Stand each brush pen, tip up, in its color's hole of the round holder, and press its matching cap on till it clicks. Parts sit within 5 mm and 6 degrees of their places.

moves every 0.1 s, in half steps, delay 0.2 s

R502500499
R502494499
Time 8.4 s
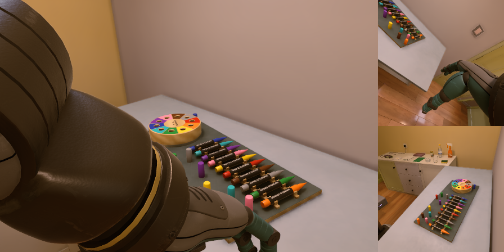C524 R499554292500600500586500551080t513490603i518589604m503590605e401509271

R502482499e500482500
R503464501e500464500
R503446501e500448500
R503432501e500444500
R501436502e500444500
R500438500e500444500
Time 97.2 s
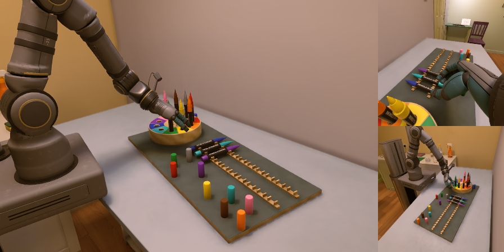C524 R491592461551578536551506414026t512520605i518558605m503559605e422493428

R572520478479492548500
R570524479479494548500
R567530478479494548500
R566534479481494547500
R563540482481492547500
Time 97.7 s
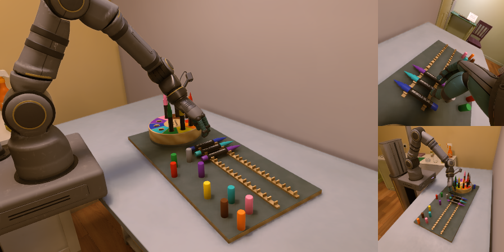C524 R504595456521594525551511415026t512520605i518558605m503559605e433498427

R556544483481492547500
R550548485483494546500
R537544490487496538500
R524536493490496528500
R512522497494498516500
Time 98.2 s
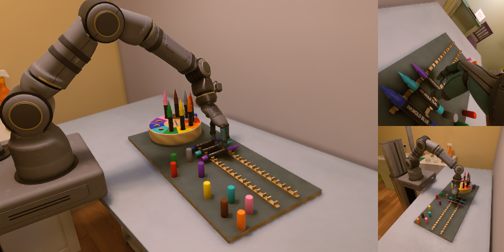C524 R515604452488599512550517415026t512520605i518558605m503559605e451512429

hold
R502504499
hold
hold
hold
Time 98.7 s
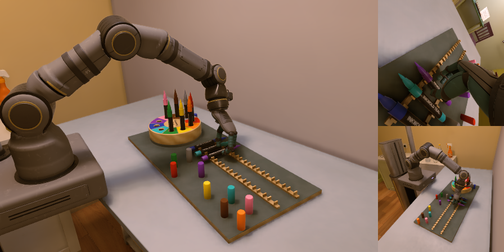C524 R518608451475597507549519415026t512520605i518558605m503559605e457520430

hold
R498498501
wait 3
R499500498
hold
hold
R502510499t500505499i500498500m500498500
R502520499t500507499i500496500m500496500
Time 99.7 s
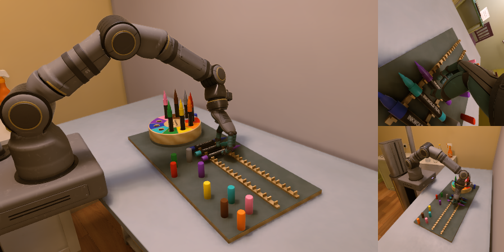C524 R518608451475597507549519415026t512520605i518558605m503559605e457520430

R502520499t500506500i500496500m500496500
R500514500t500504500i500496500m500496500
Rt500503500i500496500m500495500
Rt500499500i500496500
Ri500495500m500495500
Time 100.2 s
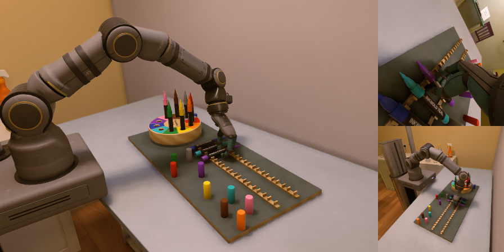C524 R518611451475597507549519415016t513526605i518554605m503555605e457522430

Rt500501500i500499500m501500500
Rt501506498i500499499m500500499
Rt501511497i500497498m500499499
Rt501513496i500494498m500497499
Rt501511497
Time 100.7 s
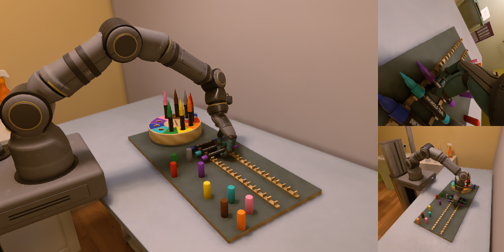C524 R518611451475597507549519415013t513525605i518551605m504552605e457522430

R499494498t501510497
R499484498
R492464503503500493500m500496498
R483438507508502483500
R469414514513502472500
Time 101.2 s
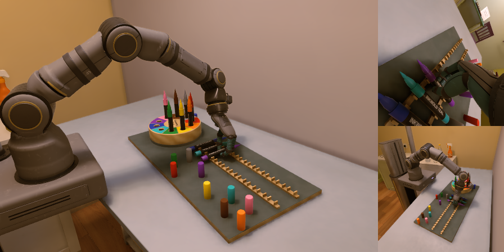C524 R518611451475597507549519415011t513527604i518551605m504552605e457521430

R455400519517504464500
R444394524520504458500
R434396528521504457500
R428400529522504454500
R423406533522504454500
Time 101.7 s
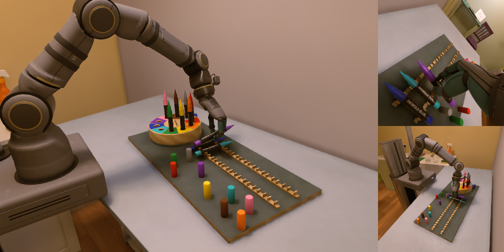C524 R512595454494599516551517416011t513527604i518551605m504552605e445505427

R419412538522506454500
R414418541522506454500
R411428546523506455500
R407436549522504454500
R403448554522504454500
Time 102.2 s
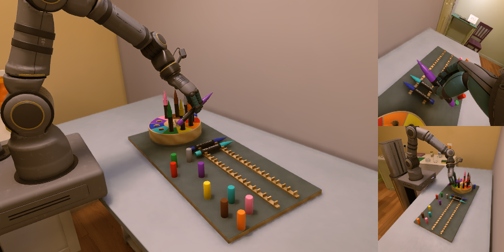C524 R498576462526592530553512416011t513527604i518551605m504552605e421491421

R400460559522506454500
R399476564522506454500
R399494569522506454500
R404514572523504453500
R411534575523504453500
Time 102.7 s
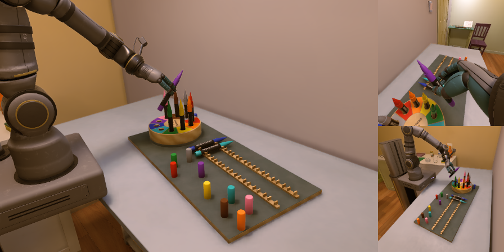C524 R481566472552575540554508416011t513527604i518551605m504552605e406488417

R425552578525504454500
R440570579525504454500
R465580577525504454500
R492580573523504455500
R513568561519502460500
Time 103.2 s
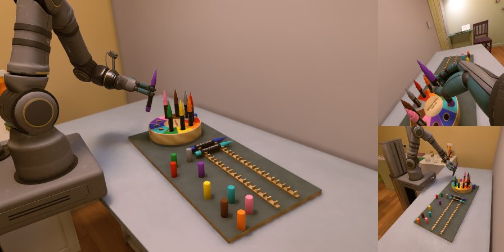C524 R462571488575545548552503415011t513527604i518551605m504552605e418494435

R524548542514502471500
R521528524509500482500
hold
hold
R504500499
